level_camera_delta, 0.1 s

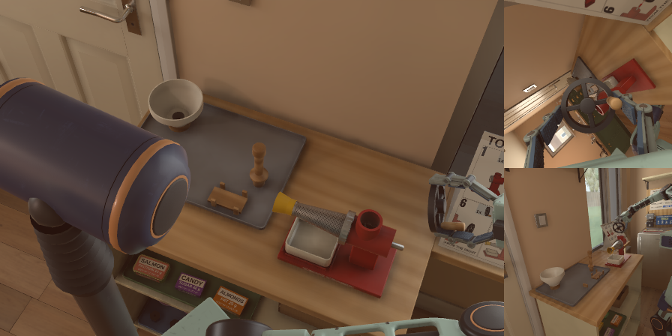R 372 1096 656, -73 47 49, 20 84 -51, 107. Base. Camera 1346, 0 83 56, 100 0 0

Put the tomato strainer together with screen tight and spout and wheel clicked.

R500535465502504517490 B500500500
